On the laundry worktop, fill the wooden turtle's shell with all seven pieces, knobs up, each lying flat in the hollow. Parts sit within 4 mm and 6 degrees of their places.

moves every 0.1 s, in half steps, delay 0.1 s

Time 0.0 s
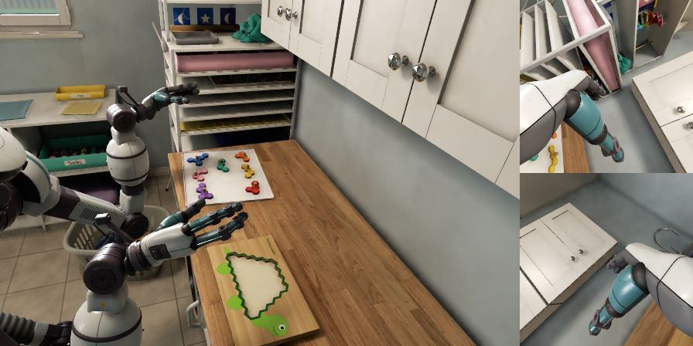C532 R480615402567485572563460433119t521486652i530630654m506630655e409743345 L438611562598482496496497400119t521513652i530370654m506370654e377736528

hold
Li499500500m500502500
Li497500500m500524498
Li494500500m500554482
Li493500499m502567454
Lm503549448
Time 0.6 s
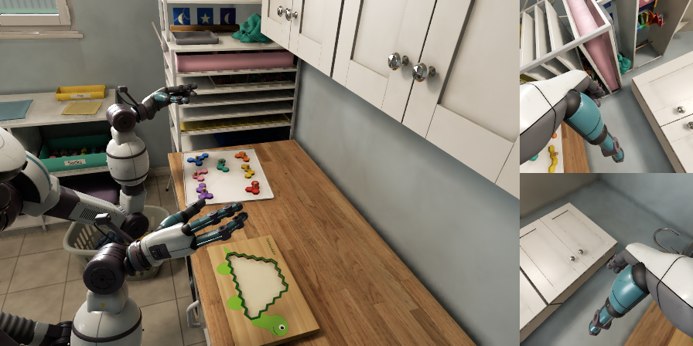C532 R480615402567485572563460433119t521486652i530630654m506630655e409743345 L438611562598482496496497400102t521514652i525371653m505411645e377736528

Lm502521463
hold
Lm500502492
Lm500500494
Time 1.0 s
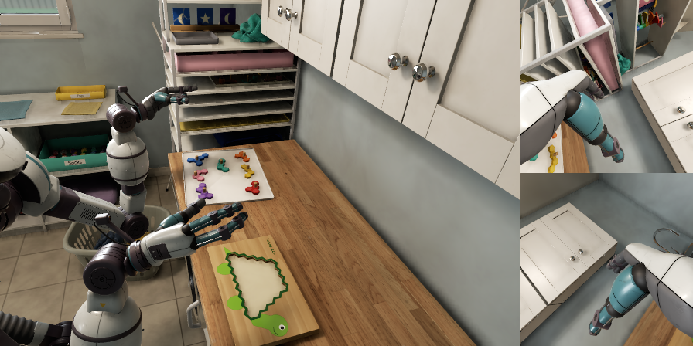C532 R480615402567485572563460433119t521486652i530630654m506630655e409743345 L438611562598482496496497400083t521514652i522375654m508445599e377736528

R501498498
R500496496 L503498499504500502500i499501500
R498488486 L507494499508502506500t500497501i499504500
R497476474501500498500 L514490498517504510500t500493501i500507500
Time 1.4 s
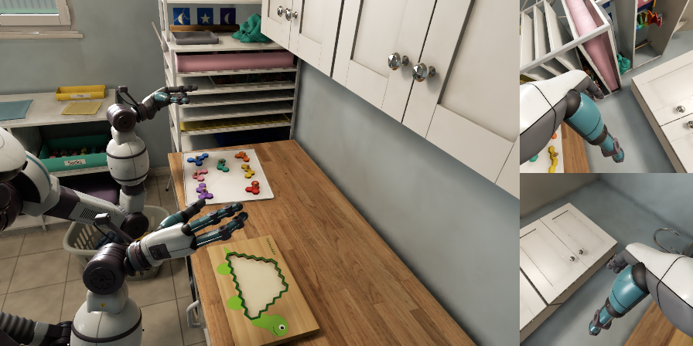C532 R480615402567485572563460433119t521486652i530630654m506630655e409743345 L439611562599483496496499400082t521514652i522377655m508445593e377736528

R498462457 L521484497529506518500t500490501i500507499
R498450444502500496500e527462451 L530480492541508526500t500489501i500507499
R495440436 L540476490549512532500t500490500i500507499
R494440433500500496500 L548474487553516538500t500490500i500508500
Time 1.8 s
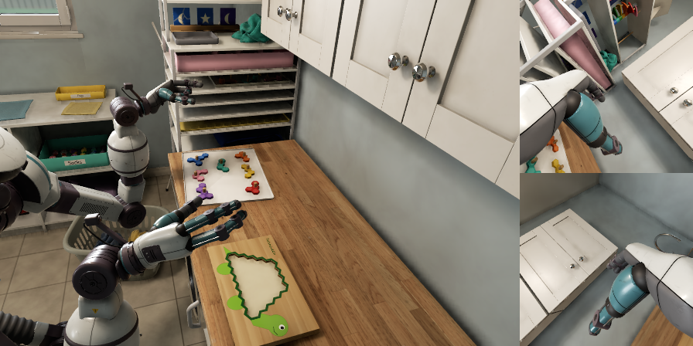C532 R479606392567483572562460433119t521486652i530630654m506630655e413738338 L444609560599500489490521403066t522502653i521387655m508445593e371731540

R495446440500500496500 L556472484550520544500t500489500i500510500
R498458453502500496500 L560468482541522548500t500489500i500511500
R499472469 L559472479532520550500t500489500i500511500
R501488483 L551478476524512549500t500490500i500511500e501360573
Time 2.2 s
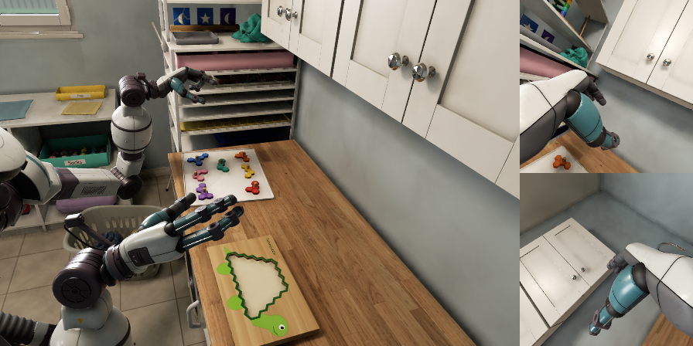C532 R478596381566481572562459433119t521486652i530630654m506630655e418729329 L456604557592536482466544417046t522489653i522400655m508445593e364711562

R499496493 L547486476520504547500t500490500i501511500e506366558
R499498497 L544496477523492546500t500491500i501511500
L546508477531482546500t500490500i501511500
L543518478542474542500t500490500i500505500
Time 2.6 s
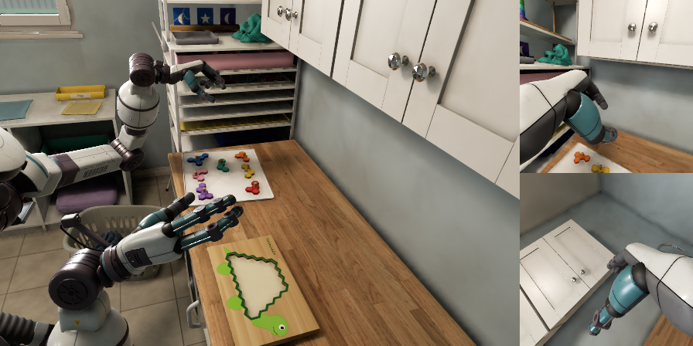C532 R478594380566481572561459433119t521486652i530630654m506630655e419728327 L465604552574566491452543423028t522477653i523413655m508445593e366683574

R501500498 L536524479552470535500t500490500i501505500
L526530483560470528500t500499499
L518534486564474524500t501488497i502517496m500500498
L510540489567482523500t500499500i500502500m500501500e489474508
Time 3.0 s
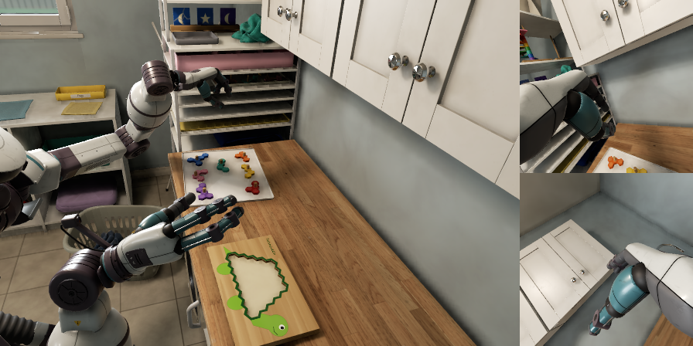C532 R478594379566481572561459433119t521486652i530630654m506630655e419728327 L471610550554577534455560434016t522469653i524419655m508445593e374668574

L505546489569488523500t499498501
L497554492568498525500t499502501i499496501m500500501
L492566494564510528500t501485496i502514496m500500497
L481578502553522534500t500498500i499498500m500499500e401502542
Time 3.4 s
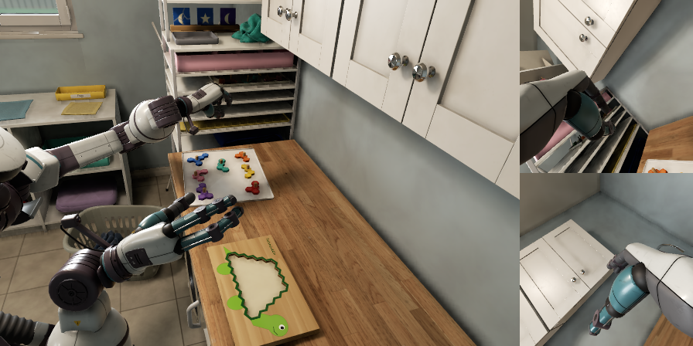C532 R478595379566481572561459433119t521486652i530630654m506630655e419728327 L471620550539559571446577466010t521465653i524423654m508446593e370665576

L470592508536530541500m500500501e379492547
L455600516508532544500e369482542
L443604517479528545500e369476538
L439598518454514540500e398472525
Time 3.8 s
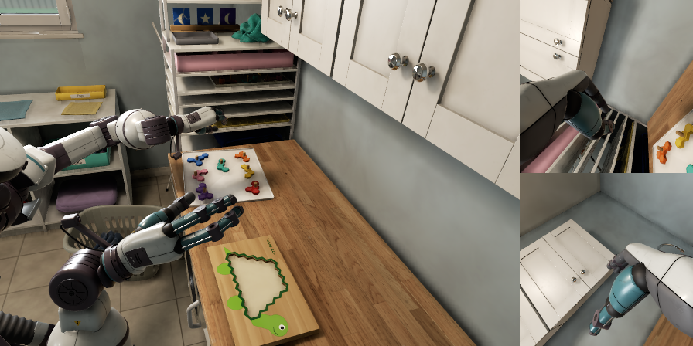C532 R478594380566481572561459433119t521486652i530630654m506630655e419728327 L464640552537555575422563493009t521463653i523421654m508446593e347664585

L440594516443494537500e441480512
L447590515444474535500e488490503
L455590512453460535500e527504495
L463584509467452533500e551518491
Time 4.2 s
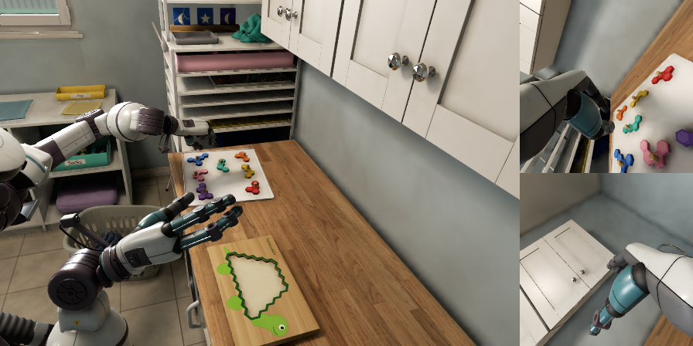C532 R478594379566481572561459433119t521486652i530630654m506630655e419728327 L450661555515585551411534469010t521463653i523420655m508446593e333660588

L468574503478450532500e566524487
L475550497489462524500e552500489
L485528495497476516500e531472495
L491512496499484511500e513448501
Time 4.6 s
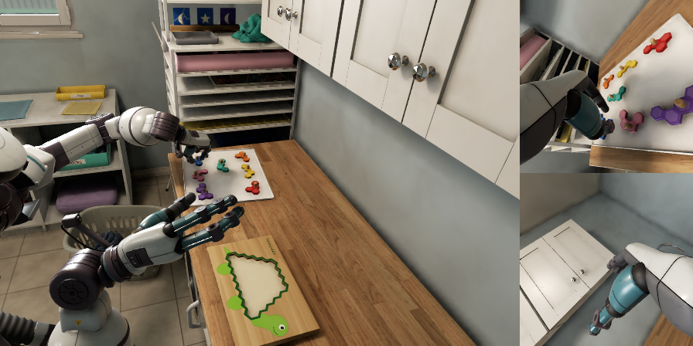C532 R479595380566481572561459433119t521486652i530630654m506630655e419728327 L443674555485591539421512440010t521463653i523420655m508446593e343662586

L493512497498486508500e505440503
L494508499499490506500e504452500
L496506500500494504500e499472502
L498504499
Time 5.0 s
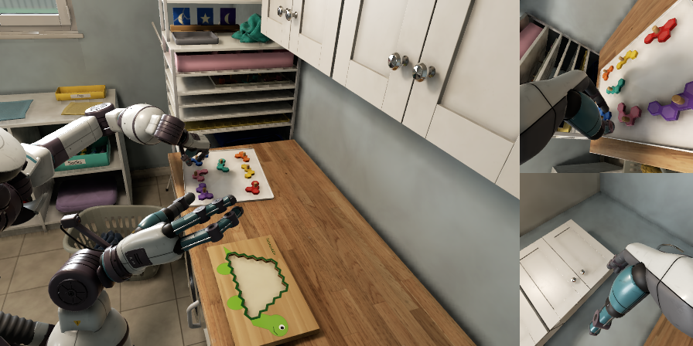C532 R478594379566481572561459433119t521486652i530630654m506630655e419728327 L441677554476590537425508434010t521463653i523420655m508446593e344651586

hold
hold
hold
L501504498
L504512497
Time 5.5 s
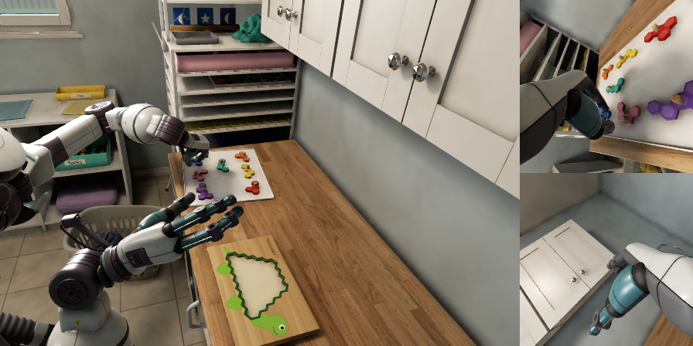C532 R478594379566481572561459433119t521486652i530630654m506630655e419728327 L441677554476590537426508433010t521463653i523420655m508446593e345650586

L504520497
L504528497
L504534497
L503536499
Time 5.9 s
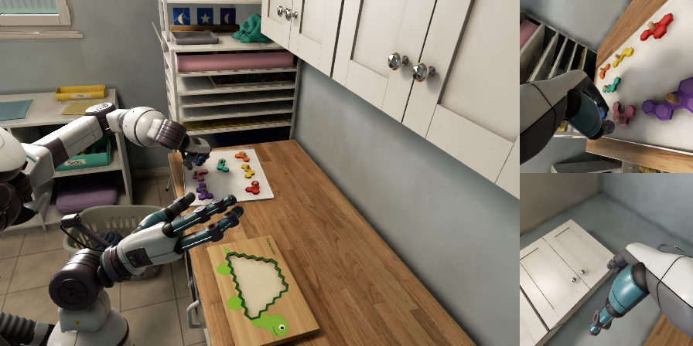C532 R478594379566481572561459433119t521486652i530630654m506630655e419728327 L441682554476590537426508433010t521463653i523420655m508446593e345651586

L500532500
L500524500t500498500i500501500
L500514500t500494500i500504500e495496502
L500508500
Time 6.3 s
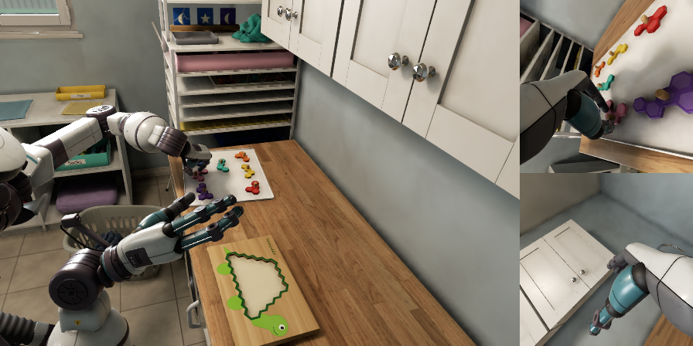C532 R478594379566481572561459433119t521486652i530630654m506630655e419728327 L441688553476590537426508433009t521463653i523421655m508446593e345654586

Lt500495500i500504500
Lt500496500i500504500
L500500500t500496500i500504500
Lt500495500i501504500
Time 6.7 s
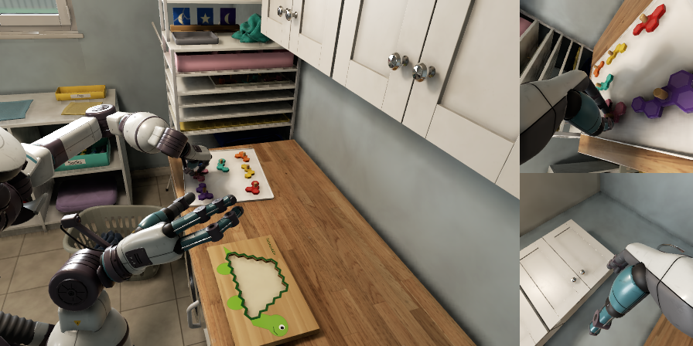C532 R478594379566481572561459433119t521486652i530630654m506630655e419728327 L441688553476590537426508433001t521457653i524425655m508446593e344653586

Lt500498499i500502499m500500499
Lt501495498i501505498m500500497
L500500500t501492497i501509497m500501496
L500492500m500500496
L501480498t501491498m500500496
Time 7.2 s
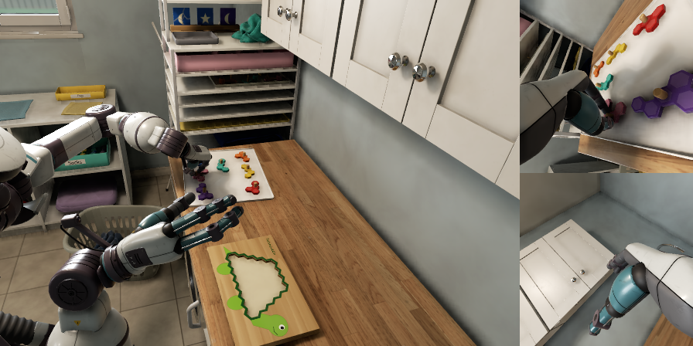C532 R478594379566481572561459433119t521486652i530630654m506630655e419728327 L441688553476590537426508433000t521455653i524427655m508446591e344653586

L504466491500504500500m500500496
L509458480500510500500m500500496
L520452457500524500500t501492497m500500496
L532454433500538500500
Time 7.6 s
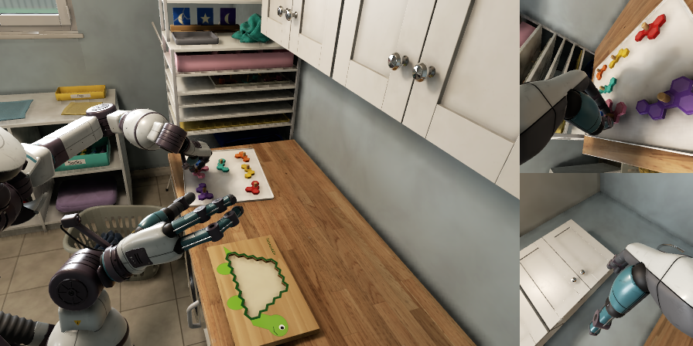C532 R478594379566481572561459433119t521486652i530630654m506630655e419728327 L442682552477590538424508436000t521455653i524427655m508446586e346651586

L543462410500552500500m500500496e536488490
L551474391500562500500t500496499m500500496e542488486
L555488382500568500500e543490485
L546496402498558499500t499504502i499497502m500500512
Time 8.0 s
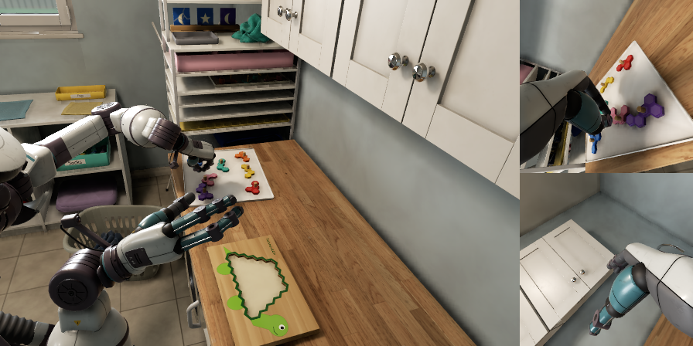C532 R478594379566481572561459433119t521486652i530630654m506630655e419728327 L451674534491589544406507466000t522449651i525432653m508445581e353649584

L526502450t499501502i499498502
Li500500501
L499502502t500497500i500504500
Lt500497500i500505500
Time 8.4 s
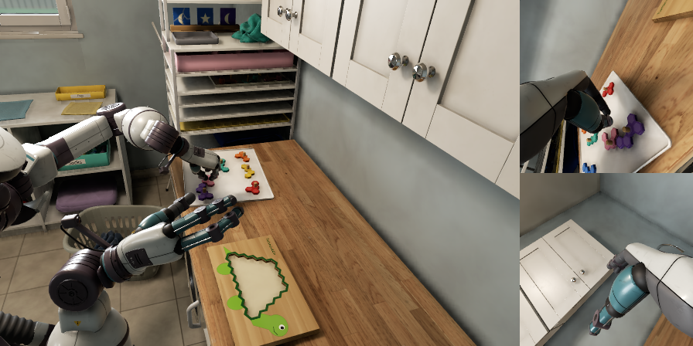C532 R478594379566481572561459433119t521486652i530630654m506630655e419728327 L458674521502590545401507490000t521451653i524430655m508446592e358649582

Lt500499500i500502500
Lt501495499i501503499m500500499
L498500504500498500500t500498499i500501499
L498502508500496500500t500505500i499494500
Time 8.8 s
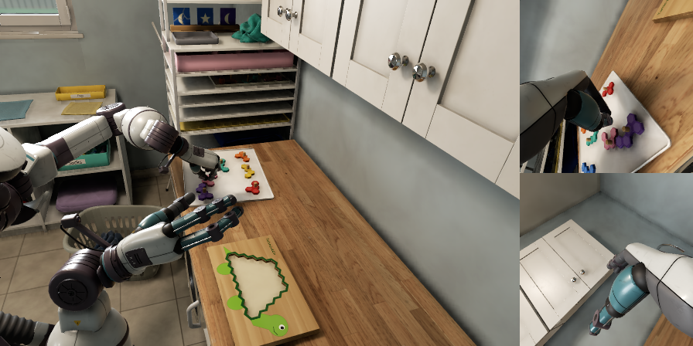C532 R478594379566481572561459433119t521486652i530630654m506630655e419728327 L458674521503590544401508490000t521450654i525433655m508445593e358649582

L495506524500490500500t500513500i498489500m500500501
L490514544500480500500t500513500i498489500
L487518565500470500500i499492500
L485522579500464500500
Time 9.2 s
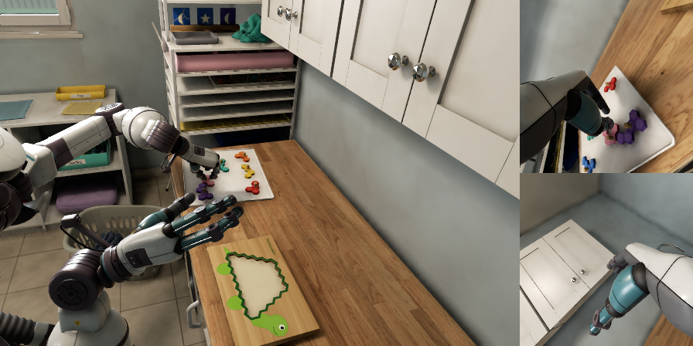C532 R478594379566481572561459433119t521486652i530630654m506630655e419728327 L456675526499590544402508482005t521459653i524424655m508445593e356650583

L483524578500464500500e474504508
L484524567502468501500e476502509
L489516546502478501500
L495512524502488501500
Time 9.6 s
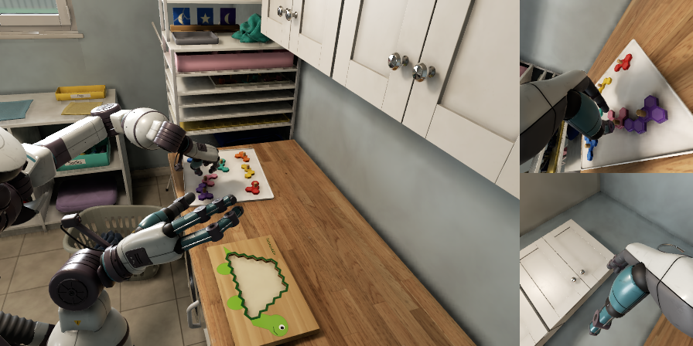C532 R478594380566481572561459433119t521486652i530630654m506630655e419728327 L453680542488590542409508459010t521463653i523420655m508445593e350651585

L498508508
hold
hold
L501506503
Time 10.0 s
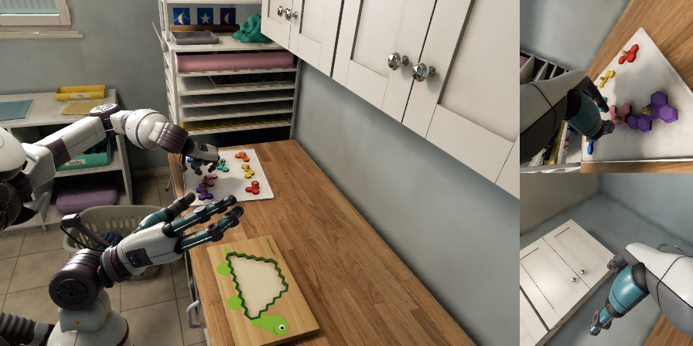C532 R478594379566481572561459433119t521486652i530630654m506630655e419728327 L452682545486590542411507454010t521463653i523420655m508445593e350651585

L501514503
L501522503
L500524500
L500524500
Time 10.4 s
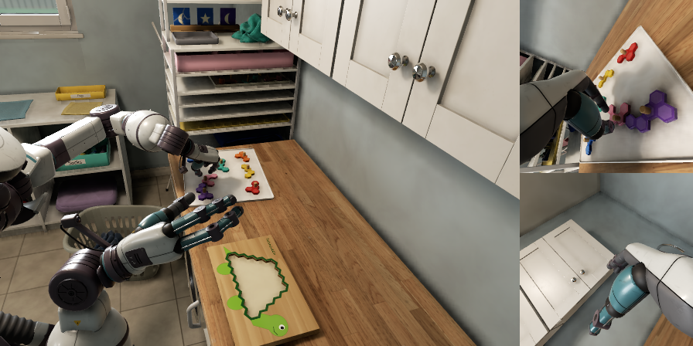C532 R478594379566481572561459433119t521486652i530630654m506630655e419728327 L452684545486590542411508454010t521463653i523420655m508445593e349652585

L500518500t500497500i500503500
L500512500t500494500i501506500
L500506500
Lt500495500i501506500
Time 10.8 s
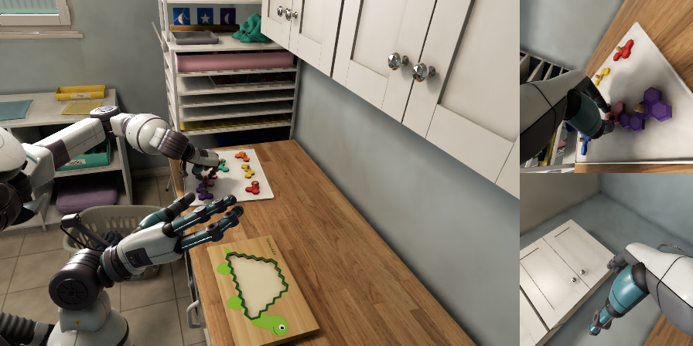C532 R478594379566481572561459433119t521486652i530630654m506630655e419728327 L452688545486590542411508454006t521461653i523423655m508445593e349654585

Lt500496500i501506500
Lt500501500i500504500
Lt500497499i500504499m500500499
Lt501493497i501506497m500500496
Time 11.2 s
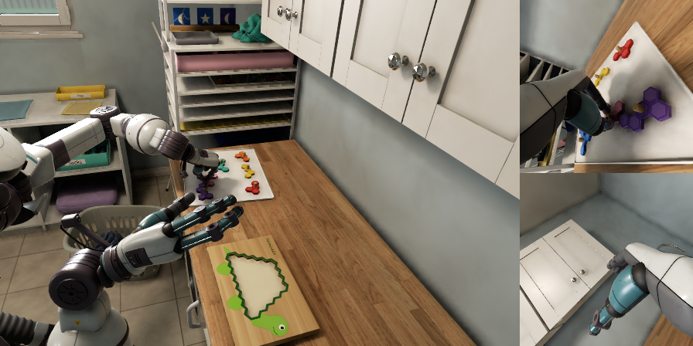C532 R478594379566481572561459433119t521486652i530630654m506630655e419728327 L452688545486590542411508454001t521458654i524427656m508445593e349654585

Lt501489497i501508497
Lm500500496
L500492500i501509497m500500496
L501480498m500500496
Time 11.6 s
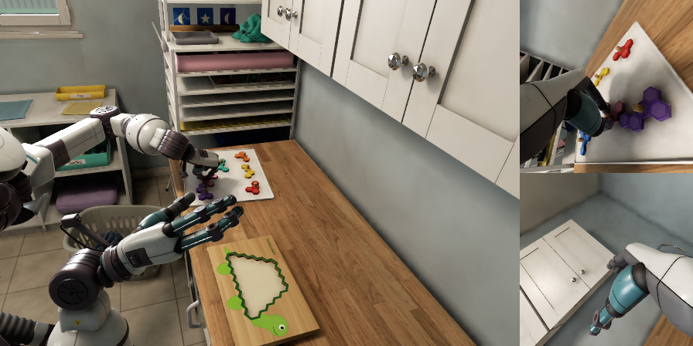C532 R478594379566481572561459433119t521486652i530630654m506630655e419728327 L452688545486590542411508454000t521456653i524428655m508445589e349654585

L503466493500504500500m500500496
L507458481500512500500
L517452459500524500500m500500496e515480496
L525452437500538500500e520482494
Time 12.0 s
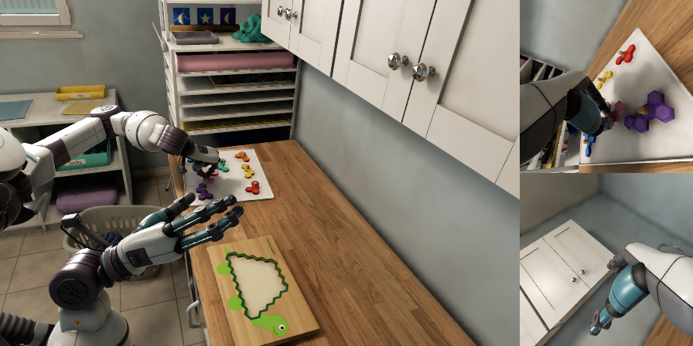C532 R478594379566481572561459433119t521486652i530630654m506630655e419728327 L453682544487590543410507458000t521456653i524428655m509445584e350652585

L536462413500552500500m500500496e526486492
L543474399500562500500e529490489
L548486390500568500500m500499497
L548496388498570499500
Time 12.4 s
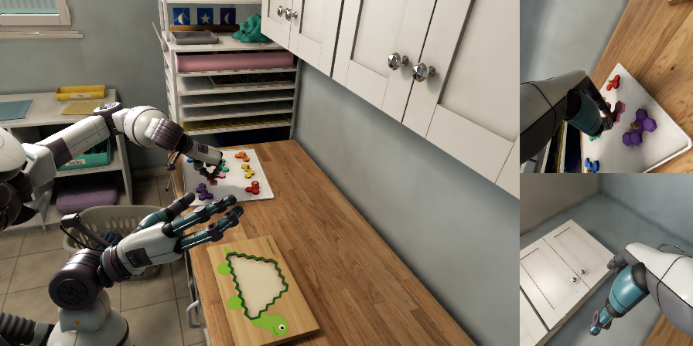C532 R478594379566481572561459433119t521486652i530630654m506630655e419728327 L460674527502589545401507491000t521456653i524428655m509445580e355649583

L548502388498570499500
L550502389498570499500e538506485
L550502389497572501500e541506484
L550502389497572501500e548506478
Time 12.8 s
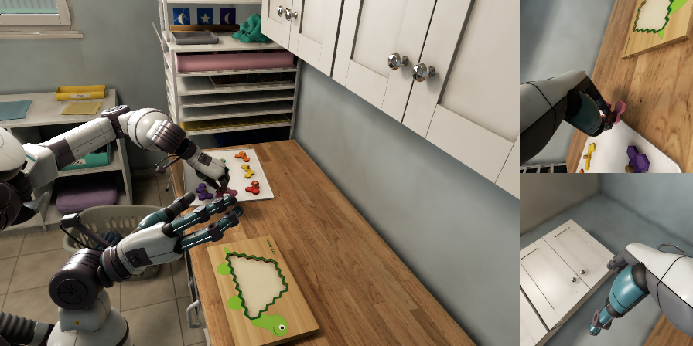C532 R478594380566481572561459433119t521486652i530630654m506630655e419728327 L471674504523589539408507539000t521456653i524428655m509444578e364650580

L551502391498572499500e555510473
L551502391496572498500e563510465
L551504391496572500500
L554502390497570501500
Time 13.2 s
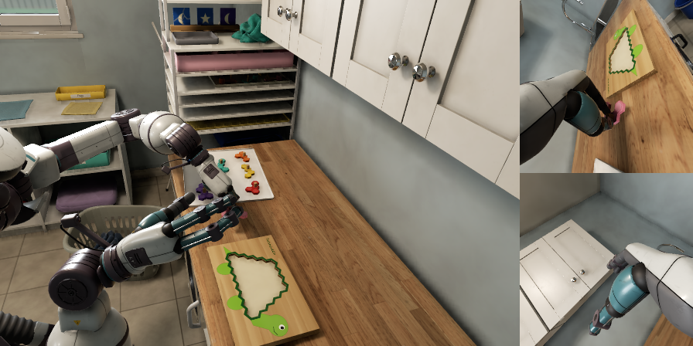C532 R478594379566481572561459433119t521486652i530630654m506630655e419728327 L482674480539589523439506579000t521456653i524428655m509444578e376651574

L556502391497570501500
L556502390498570499500
L556502391498570499500
L556502391498570499500e604520396
